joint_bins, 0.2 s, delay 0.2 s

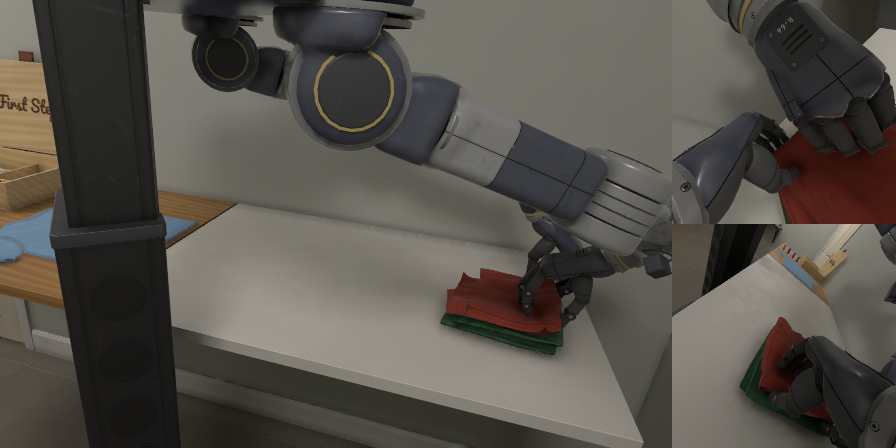R joints 19 71 -89 24 117 -99 -125, 532 -172 55, -8 9 -99, -62 78 12, 38, tips 15 20 124, 21 73 125, 4 74 126, -13 72 122, -28 75 110. L joints -10 76 -99 30 98 -45 -15, 621 -102 55, -8 10 -99, -61 79 13, 39, tips 15 -20 124, 21 -73 126, 4 -74 125, -13 -71 122, -29 -73 110. Torso joints 588. Base. Camera -119 -584 462, 45 81 -37, 89 -46 7

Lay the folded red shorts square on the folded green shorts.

129 129 127 131 126 130 131 107 128 128 128 128 128 128 128 128 128 128 128 128 128 128 128 129 128 129 129 127 132 128 107 128 128 128 128 128 128 128 128 128 128 128 128 128 128 128 128 128 128 128
